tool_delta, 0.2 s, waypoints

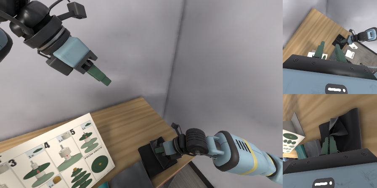R 87 511 235, -56 80 21, 80 47 38, 3. L -118 122 260, 37 83 43, 75 0 -66, 35. Base. Head -6 34. Camera 1368, 0 57 82, 100 0 0

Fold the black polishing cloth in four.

R495494512491500496497 L500500500 B500500500
